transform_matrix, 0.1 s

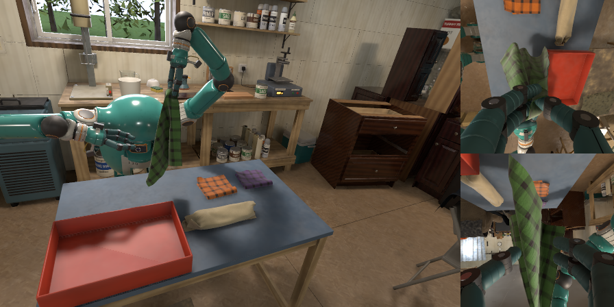R 429 -66 255, -2 94 -34, -100 -3 -1, 40, tips 0 -29 145, 12 28 147, -12 28 147. L 430 93 444, 20 -19 -96, 98 2 20, 0, tips 0 5 145, 12 -3 147, -12 -3 147. Base. Camera 1330 -113 689, -79 40 -46, 40 91 11
right matrix: 0.014 -1.000 -0.024 0.429 -0.343 -0.027 0.939 -0.066 -0.939 -0.005 -0.344 0.255; gripper: 0.040; thumb: 0.000 -0.029 0.145; index: 0.012 0.028 0.147; middle: -0.012 0.028 0.147
left matrix: 0.021 0.979 0.201 0.430 0.981 0.018 -0.194 0.093 -0.194 0.201 -0.960 0.444; gripper: 0.000; thumb: 0.000 0.005 0.145; index: 0.012 -0.003 0.147; middle: -0.012 -0.003 0.147
base: 0.000 0.000 0.000

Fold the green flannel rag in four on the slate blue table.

right matrix: 0.013 -1.000 -0.024 0.428 -0.340 -0.027 0.940 -0.065 -0.940 -0.004 -0.340 0.252; index: 0.012 0.027 0.146; middle: -0.012 0.027 0.147
left matrix: 0.022 0.979 0.202 0.429 0.981 0.018 -0.195 0.093 -0.194 0.202 -0.960 0.444; thumb: 0.000 -0.017 0.132; index: 0.012 0.017 0.136; middle: -0.012 0.017 0.136
